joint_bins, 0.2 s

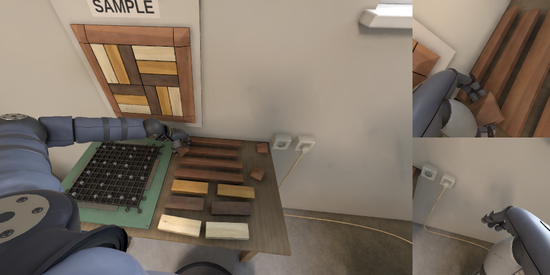R joints 102 95 -69 134 -92 85 -141, 381 -360 386, 0 0 -100, 100 0 0, 96, tips 15 -12 123, 21 106 124, 4 106 125, -13 107 122, -28 104 102. L joints 63 70 -91 103 52 -35 36, 519 333 58, -2 0 -100, -96 26 2, 45, tips 15 -17 124, 24 -77 126, 6 -77 125, -10 -42 57, -22 -41 52. Torso joints 764. Base. Head 24 47. Camera 123 33 656, 62 28 -73, 41 -91 0

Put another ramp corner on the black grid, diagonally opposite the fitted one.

128 128 128 128 128 128 128 255 128 128 128 128 128 128 128 128 128 128 128 128 128 128 128 126 131 131 125 114 120 159 81 128 128 128 128 128 128 128 128 128 128 128 128 128 128 128 128 128 128 128 128 128
